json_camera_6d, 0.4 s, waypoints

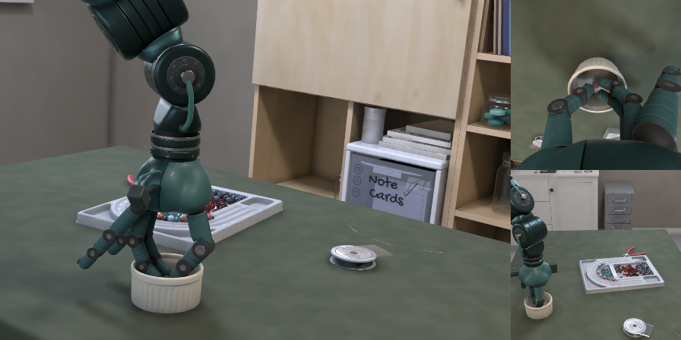R -107 125 991, -7 97 23, -95 -13 27, 5, tips 0 -12 144, 35 98 134, 12 12 146, -12 9 146, -35 94 137. Camera 1143, 7 -97 -24
{"arm": {"position": [-0.107, 0.125, 0.991], "rotation": [-0.289, 0.201, -0.936, -0.955, -0.134, 0.266], "gripper": 0.005, "thumb": [0.000, -0.012, 0.144], "index": [0.035, 0.098, 0.134], "middle": [0.012, 0.012, 0.146], "ring": [-0.012, 0.009, 0.146], "little": [-0.035, 0.094, 0.137]}}

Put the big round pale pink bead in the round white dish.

{"arm": {"position": [-0.107, 0.122, 0.990], "rotation": [-0.289, 0.202, -0.936, -0.955, -0.134, 0.266], "gripper": 0.006, "thumb": [0.000, -0.013, 0.144], "index": [0.035, 0.098, 0.133], "middle": [0.012, 0.013, 0.146], "ring": [-0.012, 0.010, 0.146], "little": [-0.035, 0.095, 0.137]}}
